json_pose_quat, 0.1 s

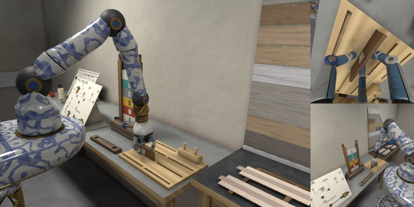R 462 -104 4, 9 0 -100, 100 -3 9, 34, tips 0 -25 146, 22 13 147, -22 13 147. Base. Camera -173 -824 497, 67 69 -27, 72 -70 2
{"arm": {"position": [0.462, -0.104, 0.004], "rotation": [0.032, 0.718, 0.694, 0.034], "gripper": 0.034, "thumb": [0.000, -0.025, 0.146], "index": [0.022, 0.013, 0.147], "middle": [-0.022, 0.013, 0.147]}, "base": [0.000, 0.000, 0.000]}

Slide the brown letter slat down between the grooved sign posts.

{"arm": {"gripper": 0.025, "thumb": [0.000, -0.014, 0.147], "index": [0.020, 0.012, 0.147], "middle": [-0.020, 0.012, 0.147]}}
